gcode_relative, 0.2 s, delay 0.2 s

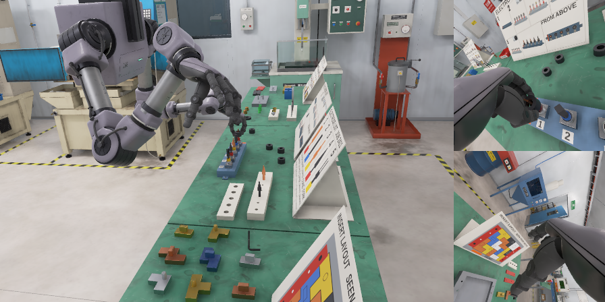R 483 -506 443, 2 -58 -82, 96 -23 19, 96, tips 15 -12 123, 26 105 124, 5 106 125, -16 106 122, -40 102 103. L 370 392 96, 0 0 -100, -73 -68 0, 25, tips 15 -27 124, 22 -67 125, 5 -66 125, -12 -43 56, -28 -40 51. Base. Camera 670 -1210 666, -20 90 -38, 98 19 -6

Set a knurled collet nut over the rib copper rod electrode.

T2 G91 G1 X0.2 Y-0.2 Z-9.1 A0.0 B0.0 C0.0 S10.1
